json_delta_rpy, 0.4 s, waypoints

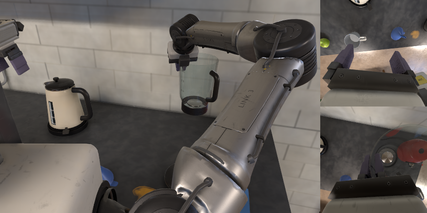R 676 -300 1250, 57 1 -82, 10 -99 6, 11. L 566 238 1278, 13 -18 -98, -46 -88 10, 94. Base. Camera -153 -225 1550, 87 0 -50, 0 -100 0

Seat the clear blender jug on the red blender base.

{"right": {"position": {"x": 35.7, "y": -153.0, "z": 13.1}, "rotation": {"roll": -1.7, "pitch": -0.4, "yaw": -8.9}, "grip": 0.00}, "left": {"position": {"x": 0.5, "y": -0.3, "z": 0.5}}, "base": {"forward": -0.2, "left": 0.0, "turn_left": 0.0}}
